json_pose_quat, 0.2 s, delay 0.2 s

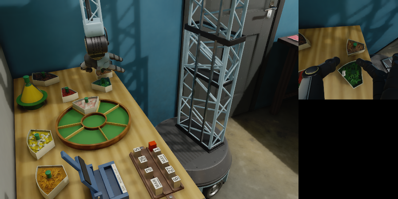R 522 -189 926, -24 -64 -73, -94 35 0, 48, tips 0 -37 176, 30 124 157, 0 34 178, -30 124 157. Camera 983 915 1525, -48 -68 -56, -82 58 0
{"arm": {"position": [0.522, -0.189, 0.926], "rotation": [0.299, 0.530, -0.766, 0.208], "gripper": 0.048, "thumb": [0.000, -0.037, 0.176], "index": [0.030, 0.124, 0.157], "middle": [0.000, 0.034, 0.178], "ring": [-0.030, 0.124, 0.157]}}

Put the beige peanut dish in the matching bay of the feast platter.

{"arm": {"position": [0.469, -0.254, 0.914], "rotation": [0.289, 0.530, -0.772, 0.199]}}
